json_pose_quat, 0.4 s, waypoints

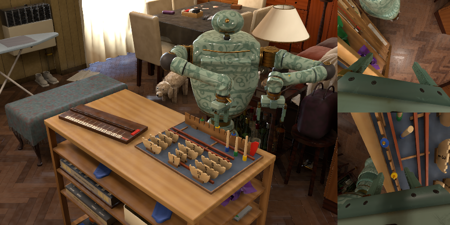R 472 -19 116, 0 0 -100, 75 -66 0, 56. L 371 235 96, 0 0 -100, 0 100 0, 110. Base. Camera 2096 -95 1016, -88 -10 -47, -11 99 -1
{"right": {"position": [0.472, -0.019, 0.116], "rotation": [0.001, -0.910, -0.414, 0.001], "gripper": 0.056}, "left": {"position": [0.371, 0.235, 0.096], "rotation": [0.000, 0.000, -1.000, 0.000], "gripper": 0.110}, "base": [0.000, 0.000, 0.000]}

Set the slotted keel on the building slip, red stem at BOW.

{"right": {"position": [0.475, -0.017, 0.102], "rotation": [0.001, -0.912, -0.411, 0.001], "gripper": 0.033}, "left": {"position": [0.371, 0.235, 0.095]}}
